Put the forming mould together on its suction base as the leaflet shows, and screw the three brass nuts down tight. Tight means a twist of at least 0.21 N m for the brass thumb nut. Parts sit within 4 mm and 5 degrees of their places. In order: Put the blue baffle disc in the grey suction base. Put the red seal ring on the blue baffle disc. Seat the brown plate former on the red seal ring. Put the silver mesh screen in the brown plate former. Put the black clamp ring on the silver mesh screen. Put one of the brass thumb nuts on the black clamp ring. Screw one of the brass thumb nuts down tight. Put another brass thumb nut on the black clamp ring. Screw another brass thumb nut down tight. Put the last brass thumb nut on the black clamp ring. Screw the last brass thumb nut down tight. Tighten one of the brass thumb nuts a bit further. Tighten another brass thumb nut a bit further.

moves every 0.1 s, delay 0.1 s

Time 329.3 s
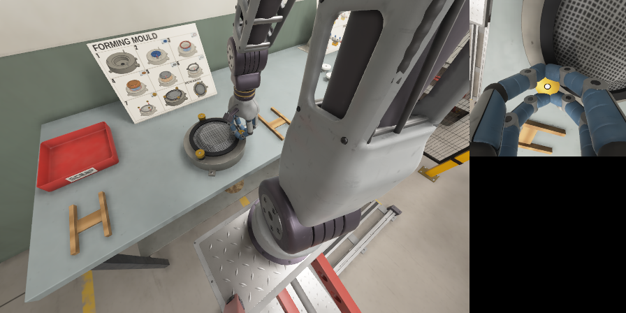C555 R506604347500600499422501562000t519493645i518502644m482507645r482498644e523467292

R500498501500551500500i500507502m500498499r500494502
R500498500500551500500t500501500i500509503r500492503
R500498500501551500500m500498499
R499498500501549500500m500498500
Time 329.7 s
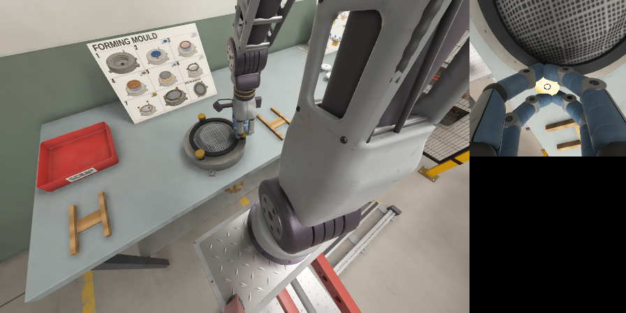C555 R506604347500600499485501599000t519491646i518501644m482509646r482500643e523467292

R499498501500537500500
R499498501500523500500t499501500
hold
R500498501501505500500
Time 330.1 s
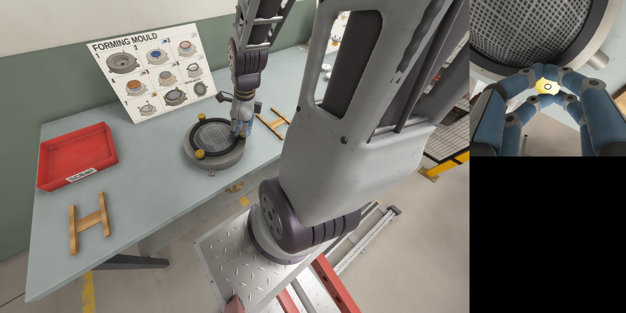C555 R506604347500600499536501593000t519491647i518500644m482510647r482501642e523467292

Rm500497499
hold
R499498501500502499500t500501499i500507502m500498499r500492503
R499498501500498499500t500501500i500502501m500499500r500497501
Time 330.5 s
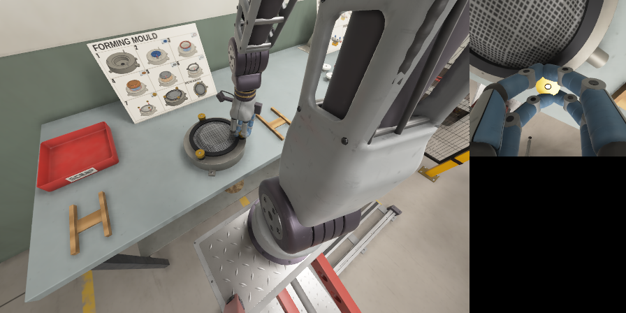C555 R506604347499600500539500592000t519491647i518500644m482510647r482501642e524467291

R499498501500493500500t500499500i500501500m500501500r500499500
R499498501500492500500
R499498501500493500500t500498500i500501500m500502500r500499500
R499498501500494500500i500502500r500499500
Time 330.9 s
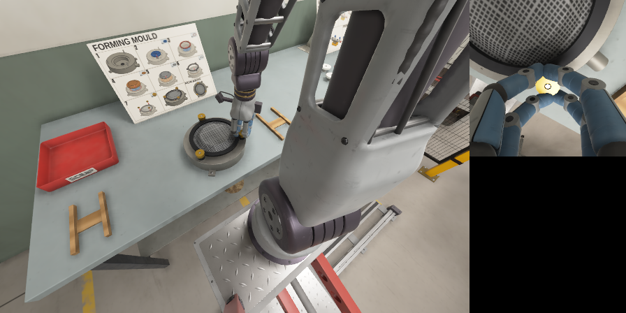C555 R506604347500600500530500595000t519490647i518501644m482511647r482500643e524467291

R499499501500494500500t500496500i500504500m500504500r500497500
R499499501500495500500t500494500i500512500m500506500r500489501
R499498501501496500500t500491500i500520501m500509500r500480503
R499498501501497501500t500494500i500524502m500506500r500476504
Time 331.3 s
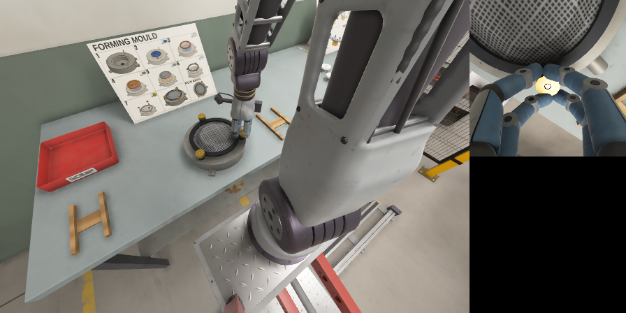C555 R506604347500600499523501597001t519486647i518503644m482514647r482499642e523467292

Ri500527504r500472506
Ri500520503r500474505
Ri500501502r500493502
R500499499i500494501r500505500
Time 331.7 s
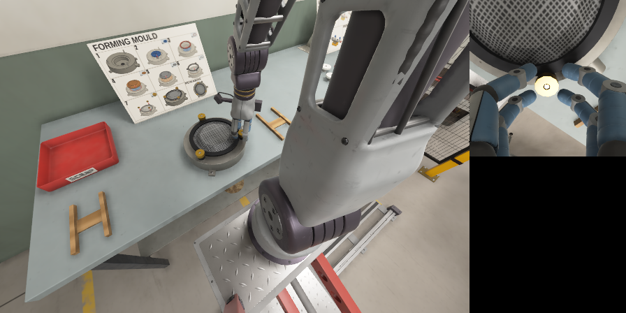C555 R505604348500600500520500598031t519480647i518527646m482520647r482473647e524467291

R501496499i500491500r500509500
R499493500r500508499
R491488505500497500500
R483486510500494500500
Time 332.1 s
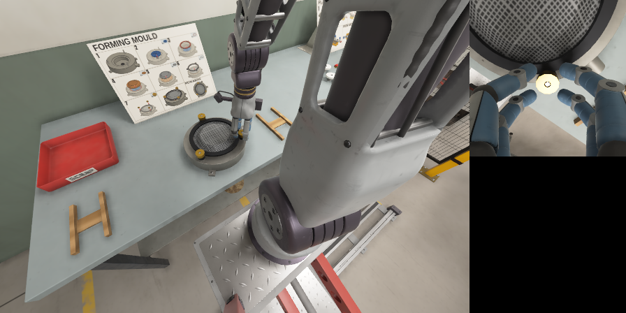C555 R505602347500600500520500598025t519480647i518521647m482520647r482478647e524466289

R474490515500489500500
R467496519500485500500
R464500520499483500500
R464500520500482500500
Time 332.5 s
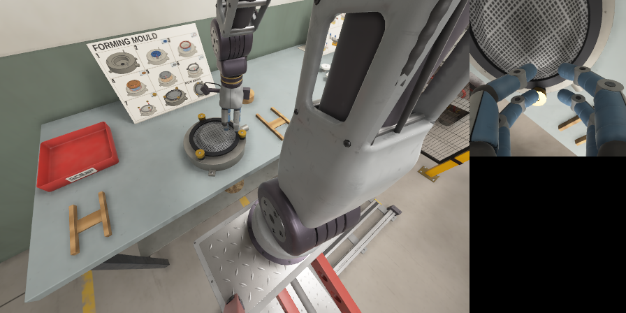C555 R495598354500600500505500600024t519480647i518520647m482520647r482480647e521467292

R464500521500482500500
R464500521500482500500
R464501521500484501500
R465502520500486501500
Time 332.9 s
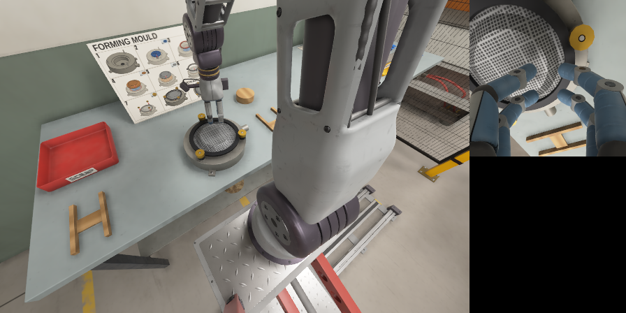C555 R479598362501600499478501597024t519480647i518520647m482520647r482480647e513471302

R472504516
R481506510500494500500
R491505505501479501500
R497504502501461501500
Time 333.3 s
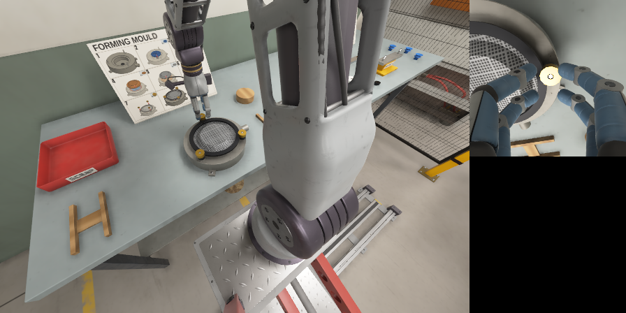C555 R467600369501600499463501593024t519480647i518520647m482520647r482480647e505475309

R500502500500453500500
R501502500500452500500
R501502500500452500500
R500502500500451500500
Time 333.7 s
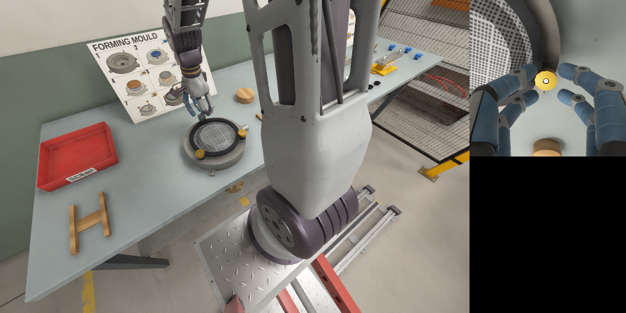C555 R466601370500600500415500552024t519480647i518520647m482520647r482480647e505475310

R499502500500451500500
R500502500500451500500
R500503500500451500500
R500502500500452500500
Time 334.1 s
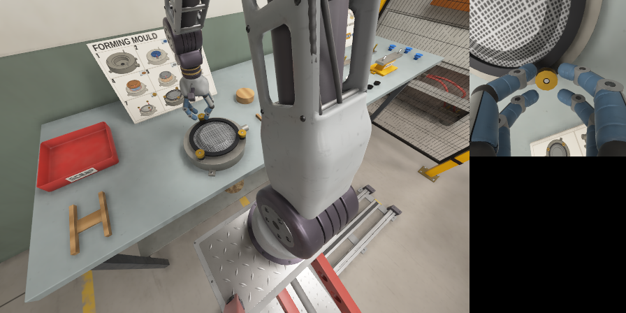C555 R466602370500600500402500481024t519480647i518520647m482520647r482480647e504475311

R500502500500452500500
R500502500500451500500
R500502500501451500500
R500502500501451500500
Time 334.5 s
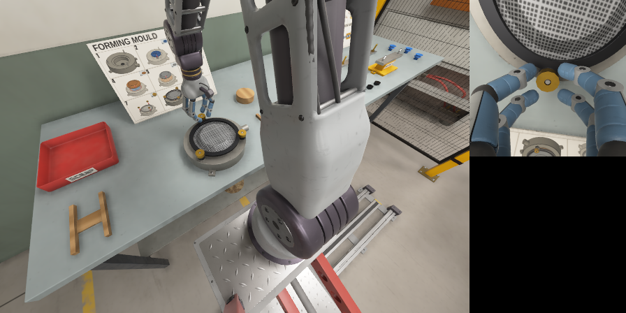C555 R466603370500600499440500420024t519480647i518520647m482520647r482480647e504476311

R500502500500451500500
R500502500500455500500
R500501500500472500500
R500501499500490500500
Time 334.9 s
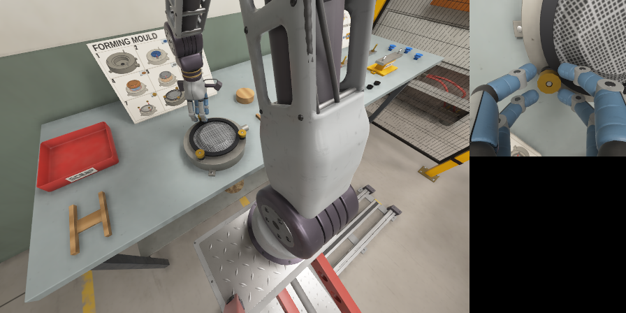C555 R466604370500600500507500400024t519480647i518520647m482520647r482480647e504476312

hold
hold
R500500501500501500500t500503500i500498500m500498500r500502500
R500500501500504500500t500506500i500495500m500494500r500505500
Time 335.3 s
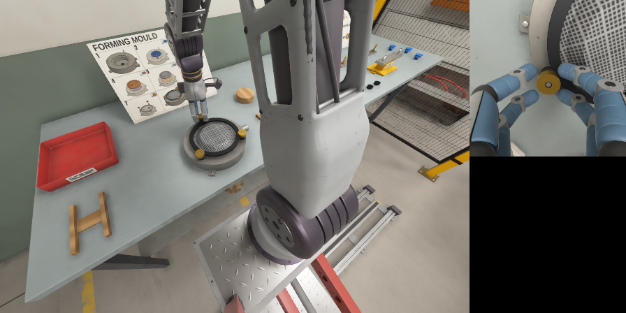C555 R466604370500600500515500401024t519480647i518520647m482520647r482480647e504476312

R500500500500510500500i500495500
R500499499500518500500t500506500i500495500m500494500r500505500
R500500500500533500500t500505500i500494500m500494500r500505500
R500500500500546500500i500494500r500505500
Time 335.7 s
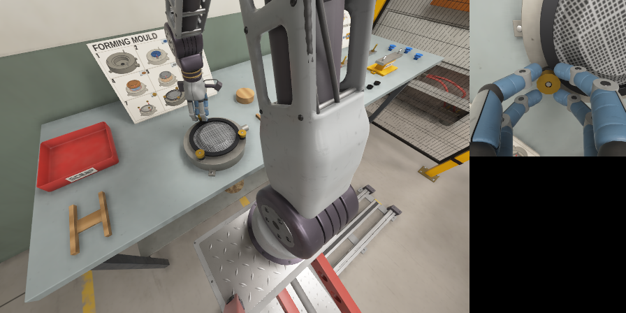C555 R466604370500600500494500400012t519487647i518515647m482514647r482485647e504476312

R500500500500551500500t500504498i500495498m500495498r500504498
R500500500500553500500t499509495i500486493m500487493r500513494
R500500500499553500500t499513493i500484491m500483491r500516492
R500499501500553501500t499510496i500487494m500487494r500512495
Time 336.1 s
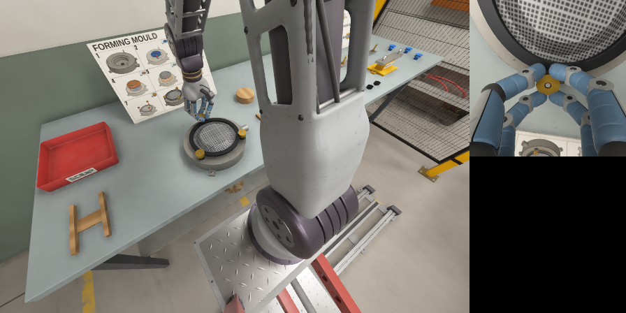C555 R466604369500600500426500433000t519492645i518508645m482507644r482493644e504476312

R500499501500553500500t500508497r500509496
R500498501500552500500i500490496
R500498500500552500500t500506498i500493497m500492497r500505498
R500499500500553500500
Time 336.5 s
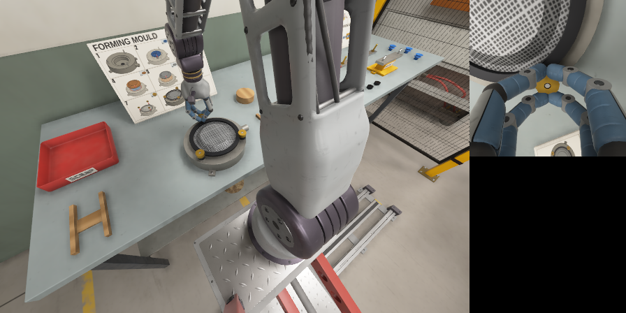C555 R466604369500600500400500505000t519493645i518506644m482506644r482495643e504476312

R500499500500553500500t499505498i500496498m500493497r500503499
R500499500500553500500t499505498i500499499m500494498r500500501
R500498500500554501500t499504499i500501501m500496499r500497502
R500499500500554501500t500503499i500503501m500496499r500494502
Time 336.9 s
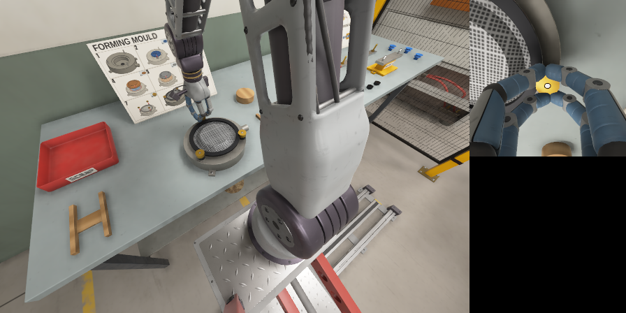C555 R466604369500600500433501574000t519491646i518505644m482508645r482497643e504476312

R500499501500554500500t500502499i500505501m500497499r500492503
R500499501500552500500i500506501m500498499r500491503
R500499500500538500500t500502499i500507502r500490504
R500499500500523500500i500508502m500498499
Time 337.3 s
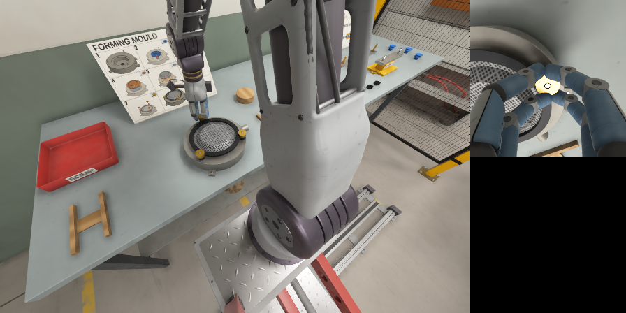C555 R466604369499600499500501600000t519490646i518504644m482511646r482499642e504476312

R500498501500512499500
Ri500506501
R500499501501504499500r500490504
hold
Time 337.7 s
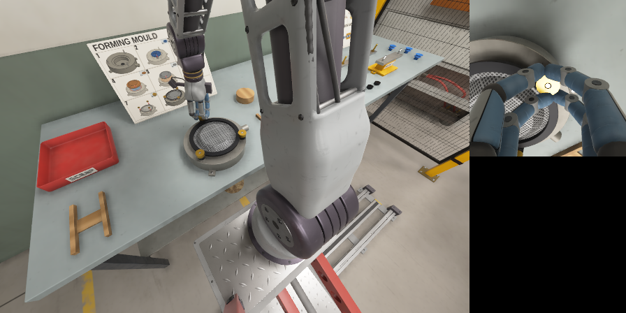C555 R466604369499600499511501599000t519490646i518504644m482512647r482500642e504476312

Rm500496499
R500499501500502499500i500504501r500493504
R500499501500498499500t500501500i500501500m500499500r500497501
R500499501501493500500t500499500m500501500r500499500
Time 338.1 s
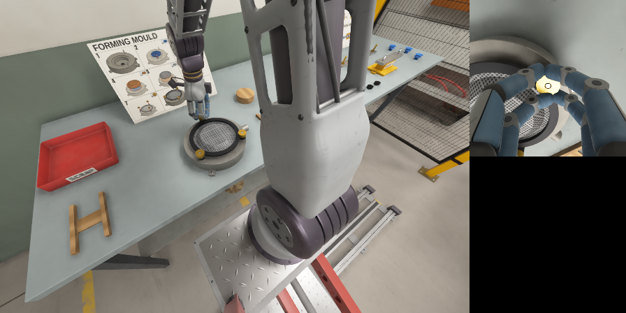C555 R466604369500600499511501599000t519490646i518504644m482511647r482500641e504476312

R500499501501492500500m500502500
R500499501501493500500t500499500i500502500m500503500r500499500
R500499500500494500500t500498500i500502500r500499500
R500499500500494500500t500496500i500504500m500504500r500497500
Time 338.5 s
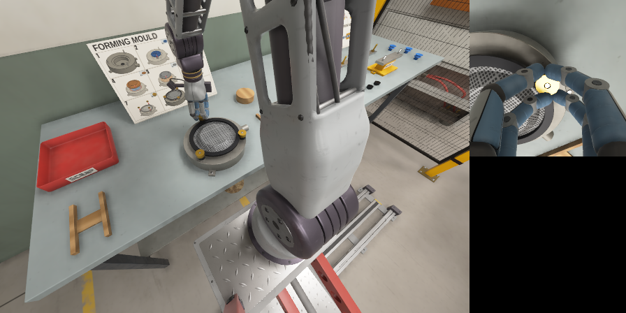C555 R466604369500600500500500600000t519489646i518505645m482513647r482498642e504476312

R500499500500495500500t500493500i500512501m500507500r500490502
R501499500500496501500t500493500i500517501m500507500r500483504
Ri500520502m500504500r500478505
R500500499500499500500i500515502r500477506
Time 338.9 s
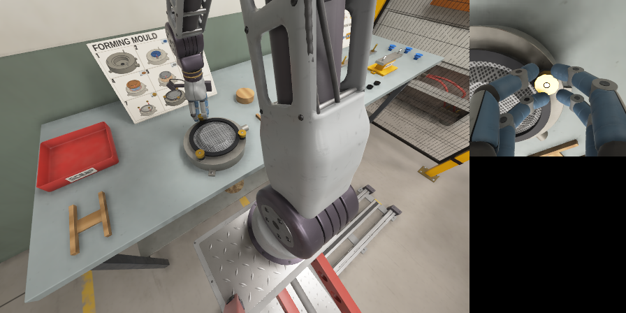C555 R466604370500600500493500600017t519482647i518515645m482519647r482490643e504476312

Ri500503501r500489503
R500500500i500497501r500500501
Rt499496500i500498500m500503500r500502499
R500496500t499493500i500504500m500507500r500499499
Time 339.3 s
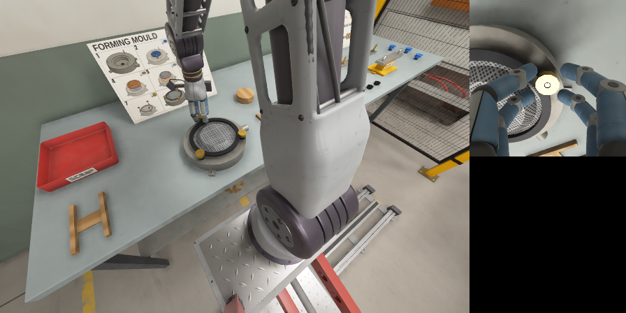C555 R466604369500600500492500600025t519480647i518522647m482520647r482476647e504476311

R500490500t500492500i500506500m500508500r500496500
R500478500t500495500
R500466500
R501455500
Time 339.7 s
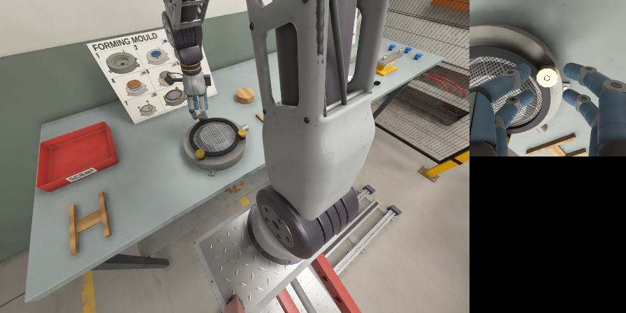C555 R466597370500600500492500600038t518472647i518527647m482527647r482473647e506474309

R500452500
R500460500
R500472500
R500486500
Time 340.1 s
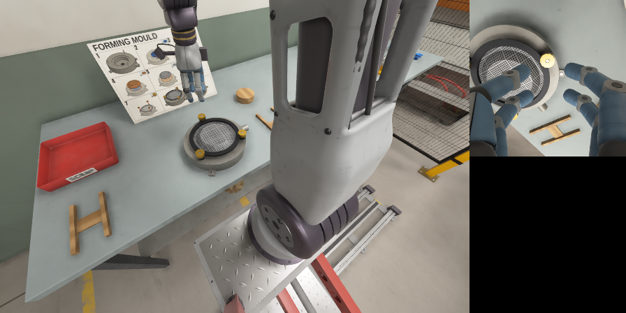C555 R466578370500600500492500600039t518472647i518528647m482528647r482473647e511470300

hold
R500500500
hold
hold
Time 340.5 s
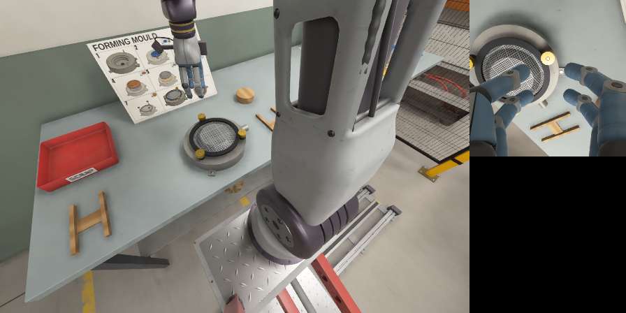C555 R466576370500600500492500600039t518472647i518528647m482528647r482473647e512470299

hold
hold
hold
hold
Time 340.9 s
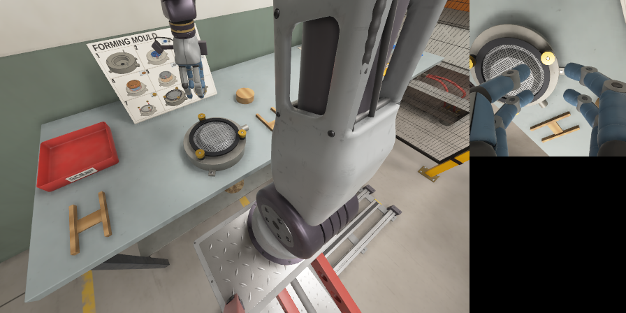C555 R466576369500600500492500600039t518472647i518528647m482528647r482473647e512470299

done
